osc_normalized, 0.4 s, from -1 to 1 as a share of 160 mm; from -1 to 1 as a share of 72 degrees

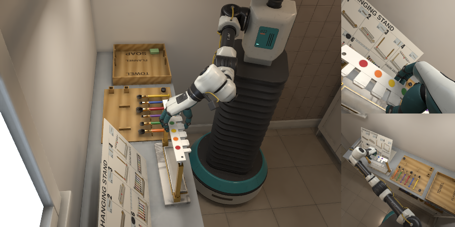R 678 -293 274, 0 -1 -100, 41 -91 1, 51, tips 15 11 124, 24 77 126, 6 77 126, -10 42 56, -22 42 51. Base. Camera 1408 -177 1016, -72 -14 -68, -24 97 6

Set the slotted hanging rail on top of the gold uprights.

[0.006, -0.010, -0.055, -0.003, 0.001, 0.000, 0.23, 0.000, 0.000, 0.000, 0.000, 0.000, 0.000, 0.000, 0.000, 0.000, 0.000, 0.000, 0.000, 0.000, 0.000, 0.000, 0.000, 0.000, 0.000]
